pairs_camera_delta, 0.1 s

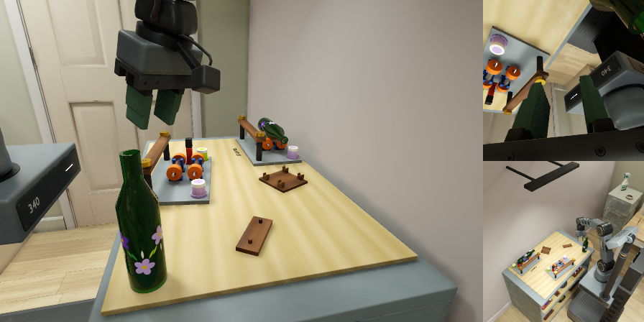R -131 -68 386, -32 81 49, -58 24 -78, 36. Base. Camera 317, 1 -93 -37

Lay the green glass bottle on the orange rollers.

position x=+14 y=+10 z=-38 rotation rx=+2.8 ry=-9.6 rz=-0.2 | base forward=+0 left=+0 turn_left=+0.0
